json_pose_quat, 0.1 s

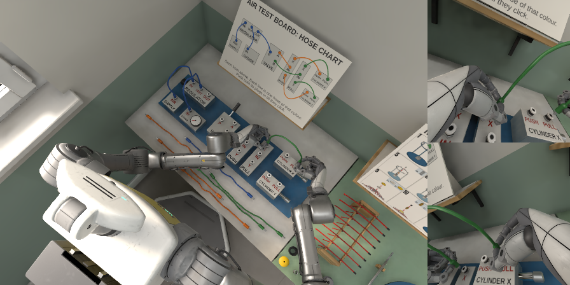R 574 -314 850, 21 82 -53, 96 -27 -3, 2, tips 17 35 122, 20 58 123, 7 48 68, -11 46 60. L 580 -162 817, 14 -83 -54, -98 -17 1, 0, tips 18 -41 123, 19 -64 124, 7 -49 68, -11 -47 60. Base. Camera 182 -265 2036, 22 23 -95, 56 -83 -7
{"right": {"position": [0.574, -0.314, 0.850], "rotation": [0.305, -0.702, -0.520, -0.379], "gripper": 0.002, "thumb": [0.017, 0.035, 0.122], "index": [0.020, 0.058, 0.123], "middle": [0.007, 0.048, 0.068], "ring": [-0.011, 0.046, 0.060]}, "left": {"position": [0.580, -0.162, 0.817], "rotation": [0.311, 0.673, -0.563, 0.365], "gripper": 0.000, "thumb": [0.018, -0.041, 0.123], "index": [0.019, -0.064, 0.124], "middle": [0.007, -0.049, 0.068], "ring": [-0.011, -0.047, 0.060]}, "base": [0.000, 0.000, 0.000]}

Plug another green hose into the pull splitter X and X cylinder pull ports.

{"right": {"position": [0.574, -0.312, 0.849], "rotation": [0.308, -0.701, -0.519, -0.381], "gripper": 0.000, "thumb": [0.018, 0.040, 0.120], "index": [0.020, 0.053, 0.120]}, "left": {"position": [0.580, -0.164, 0.813], "rotation": [0.310, 0.674, -0.562, 0.365], "thumb": [0.019, -0.049, 0.119], "index": [0.020, -0.057, 0.121], "middle": [0.007, -0.048, 0.068]}}
